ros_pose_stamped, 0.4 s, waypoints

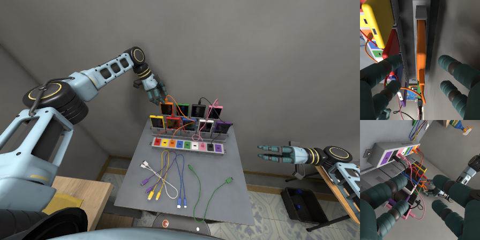R 410 -311 150, 9 97 -21, -58 22 78, 30, tips 19 -23 131, 19 23 131, -19 23 131, -19 -23 131. L 619 169 224, 1 -41 -91, 100 1 0, 42, tips 19 29 131, 19 -29 131, -19 -33 131, -19 35 131. Base. Camera 131 9 619, 66 8 -75, 13 -99 0
right_pose: {position: {x: 0.4100, y: -0.3110, z: 0.1498}, orientation: {x: -0.211, y: 0.748, z: 0.588, w: 0.226}}
right_gripper: {position: 0.0296}
right_thumb: {thumb_x: 0.0186, thumb_y: -0.0227, thumb_z: 0.1312}
right_index: {index_x: 0.0186, index_y: 0.0231, index_z: 0.1309}
right_middle: {middle_x: -0.0186, middle_y: 0.0234, middle_z: 0.1313}
right_ring: {ring_x: -0.0186, ring_y: -0.0235, ring_z: 0.1312}
left_pose: {position: {x: 0.6190, y: 0.1694, z: 0.2237}, orientation: {x: 0.688, y: 0.695, z: -0.147, w: 0.149}}
left_gripper: {position: 0.0422}
left_thumb: {thumb_x: 0.0185, thumb_y: 0.0293, thumb_z: 0.1313}
left_index: {index_x: 0.0186, index_y: -0.0292, index_z: 0.1309}
left_middle: {middle_x: -0.0186, middle_y: -0.0332, middle_z: 0.1309}
left_ring: {ring_x: -0.0186, ring_y: 0.0354, ring_z: 0.1309}
base: {forward: 0.0000, left: 0.0000, turn_left: 0.000}

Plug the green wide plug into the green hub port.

right_pose: {position: {x: 0.4108, y: -0.3111, z: 0.1491}, orientation: {x: -0.211, y: 0.748, z: 0.588, w: 0.226}}
right_index: {index_x: 0.0186, index_y: 0.0227, index_z: 0.1308}
right_middle: {middle_x: -0.0186, middle_y: 0.0237, middle_z: 0.1312}
right_ring: {ring_x: -0.0186, ring_y: -0.0238, ring_z: 0.1312}
left_pose: {position: {x: 0.6003, y: 0.1955, z: 0.2456}, orientation: {x: 0.575, y: 0.783, z: -0.175, w: 0.159}}
left_gripper: {position: 0.0428}
left_index: {index_x: 0.0186, index_y: -0.0295, index_z: 0.1309}
left_middle: {middle_x: -0.0186, middle_y: -0.0301, middle_z: 0.1306}
left_ring: {ring_x: -0.0186, ring_y: 0.0300, ring_z: 0.1309}
base: {forward: 0.0001, left: 0.0001, turn_left: 0.000}
